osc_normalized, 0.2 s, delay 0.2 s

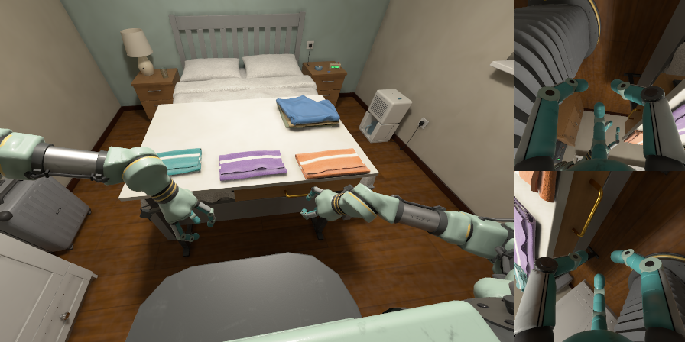R 436 -255 837, 50 22 -84, -86 1 -51, 40, tips 0 -28 147, 24 14 146, -25 14 146. L 375 116 915, -13 -31 -94, 83 48 -27, 40, tips 0 28 147, 24 -14 147, -24 -14 147. Base. Head -8 48. Camera 103 -12 1434, 66 -9 -74, -14 -99 0

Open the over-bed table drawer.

[0.078, -0.047, -0.039, 0.038, -0.051, 0.038, 0.62, 0.000, 0.024, -0.006, -0.020, -0.013, -0.006, 0.023, -0.013, -0.006, 0.000, 0.000, 0.000, 0.000, 0.000, 0.000, 0.43, 0.000, 0.000, 0.000, 0.000, 0.000, 0.000, 0.000, 0.000, 0.000, 0.000, 0.000, 0.000, 0.000, 0.000]
